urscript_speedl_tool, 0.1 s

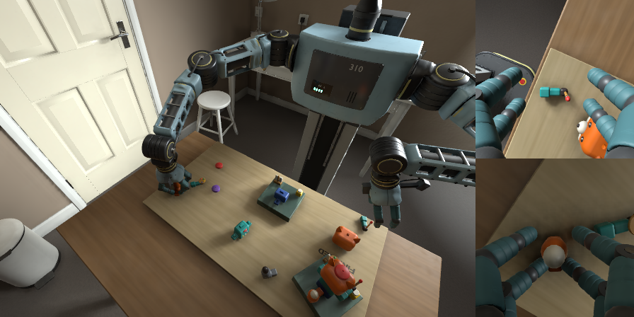R -208 615 467, 0 99 15, 100 -1 6, 33, tips 19 -25 131, 19 25 131, -19 14 129, -19 -14 129. L 418 547 333, 35 93 -8, -23 0 -97, 64, tips 19 40 131, 19 -40 131, -19 -40 131, -19 40 131. Base. Camera 650, 1 71 70, 100 -1 0

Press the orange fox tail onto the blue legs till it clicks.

speedl(in_tool([0.000, 0.000, 0.000, 0.00, 0.00, 0.00]), a=5) # right
rq_move(178) # right
set_thumb([0.000, 0.000, 0.000]) # right
set_index([0.000, 0.000, 0.000]) # right
set_middle([0.000, 0.000, 0.000]) # right
set_ring([0.000, 0.000, 0.000]) # right
speedl(in_tool([0.000, 0.000, 0.000, 0.00, 0.00, 0.00]), a=5) # left
rq_move(108) # left
set_thumb([0.000, 0.000, 0.000]) # left
set_index([0.000, 0.000, 0.000]) # left
set_middle([0.000, 0.000, 0.000]) # left
set_ring([0.000, 0.000, 0.000]) # left
set_base([0.000, 0.000, 0.00])
